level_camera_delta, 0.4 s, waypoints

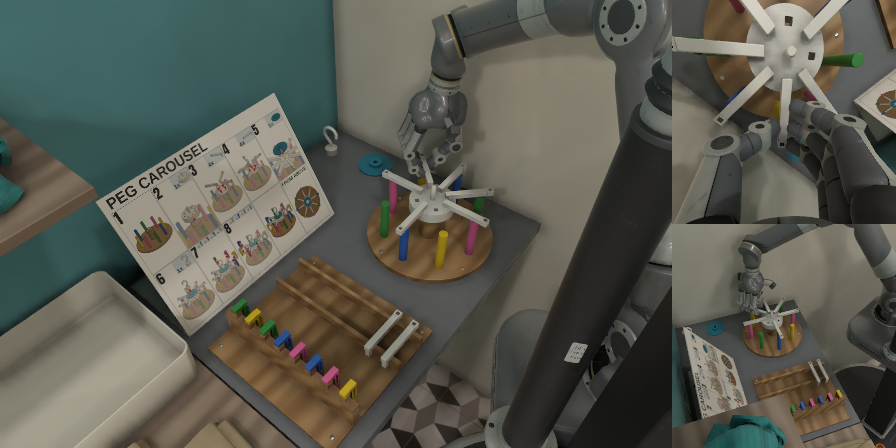R 160 720 894, -13 99 -1, -99 -13 -10, 5, tips 0 -16 175, 30 13 177, 0 13 178, -30 13 177. Base. Camera 847, -3 71 70, 100 4 0

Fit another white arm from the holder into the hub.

R500510500500500500495t500530484i500485493m500483492r500483493 B501500500
